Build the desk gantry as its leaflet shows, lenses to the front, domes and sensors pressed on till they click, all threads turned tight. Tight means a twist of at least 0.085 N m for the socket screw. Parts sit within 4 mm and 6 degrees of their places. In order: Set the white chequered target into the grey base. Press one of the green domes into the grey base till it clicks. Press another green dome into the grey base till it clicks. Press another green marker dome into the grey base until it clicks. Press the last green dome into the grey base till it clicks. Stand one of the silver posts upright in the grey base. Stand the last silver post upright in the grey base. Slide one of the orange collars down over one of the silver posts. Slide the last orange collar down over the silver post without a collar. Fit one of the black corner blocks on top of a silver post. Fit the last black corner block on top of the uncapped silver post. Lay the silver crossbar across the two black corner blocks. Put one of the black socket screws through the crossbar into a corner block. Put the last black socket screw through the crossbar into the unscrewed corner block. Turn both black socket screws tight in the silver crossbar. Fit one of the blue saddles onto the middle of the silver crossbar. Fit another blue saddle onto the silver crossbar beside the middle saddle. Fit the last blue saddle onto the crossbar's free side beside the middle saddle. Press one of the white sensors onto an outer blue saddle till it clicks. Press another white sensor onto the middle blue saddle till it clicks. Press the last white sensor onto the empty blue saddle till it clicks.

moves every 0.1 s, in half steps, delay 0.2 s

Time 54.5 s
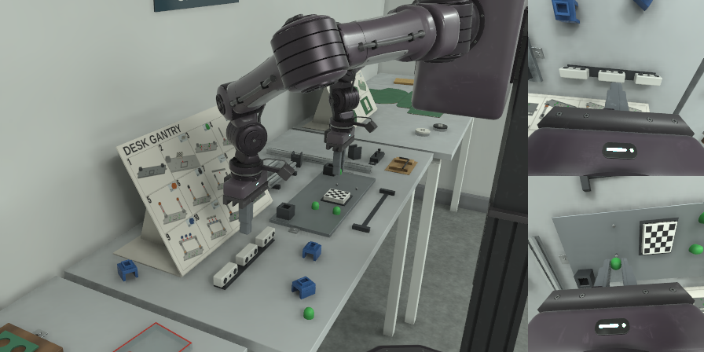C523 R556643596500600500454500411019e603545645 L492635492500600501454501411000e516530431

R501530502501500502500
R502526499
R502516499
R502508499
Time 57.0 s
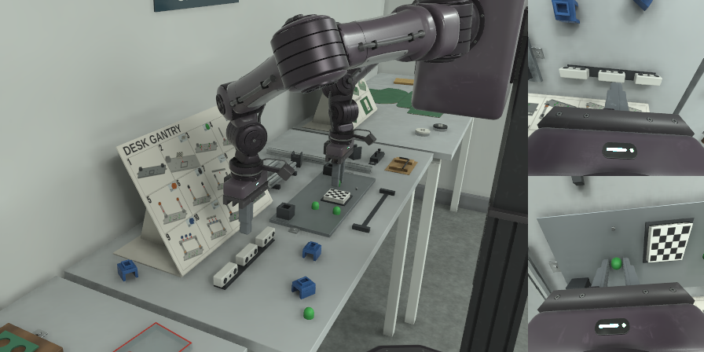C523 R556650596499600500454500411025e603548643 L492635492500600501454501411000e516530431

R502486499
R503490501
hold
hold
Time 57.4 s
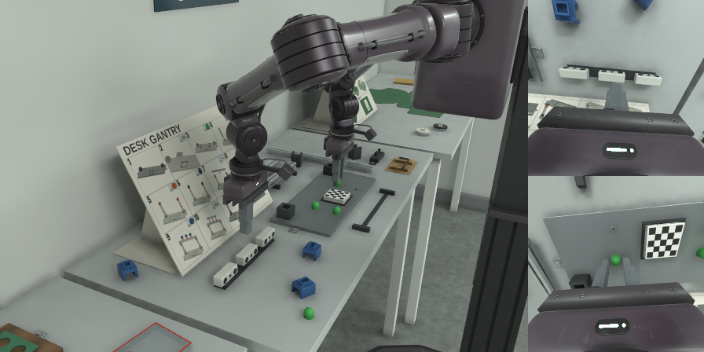C523 R556648595499600500454500411025e603547644 L492635492500600501454501411000e516530431

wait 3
R502500499
hold
hold
R502500499500500500475
hold
R503498501
hold
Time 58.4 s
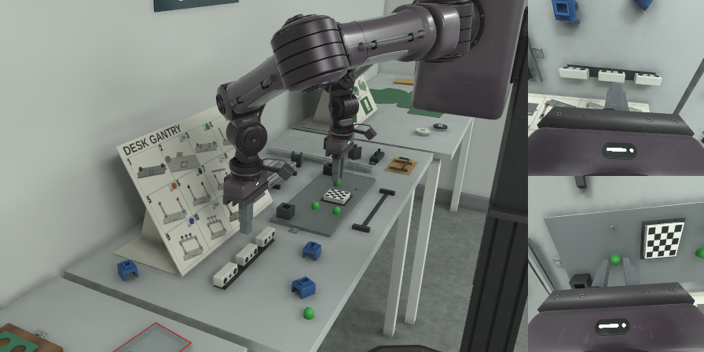C523 R556647595500600500454500411025e603547644 L492635492500600501454501411000e516530431

hold
hold
R502500499
R502506499
R503512501
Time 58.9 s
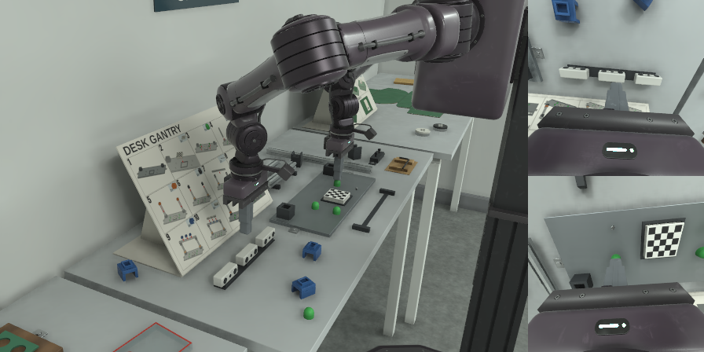C523 R556647595500600500454500411000e603547644 L492635492500600501454501411000e516530431

R503516501
R503524501
R503530501
R503534501
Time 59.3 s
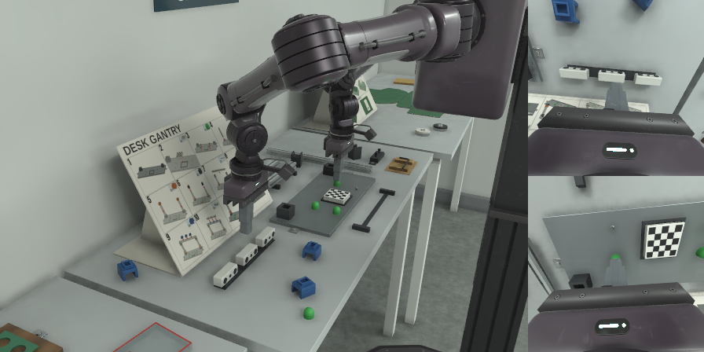C523 R555648595499600500454500411000e602547644 L492635492500600501454501411000e516530431

hold
hold
R503526501
R504516503
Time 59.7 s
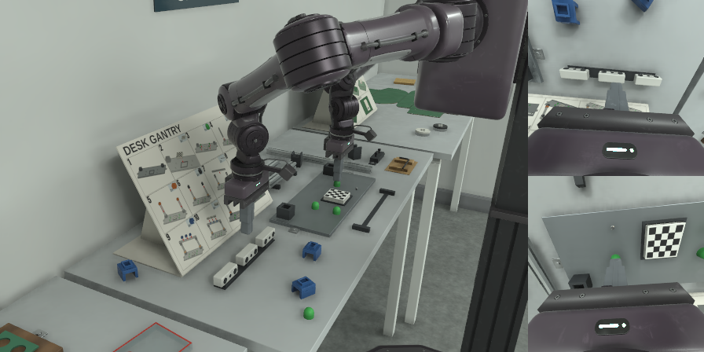C523 R555648595499600501454500411000e602548643 L492635492500600501454501411000e516531432

R503506501
R503498501
hold
R503498501
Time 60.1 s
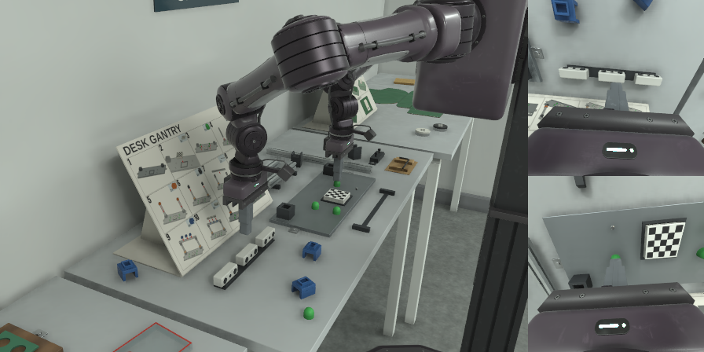C523 R555648595500600500454500411000e602548644 L492636492500600501454501411000e516531431

hold
R504498498
R503498501 L503500501500500500540
R504492507 L503500501500500500540
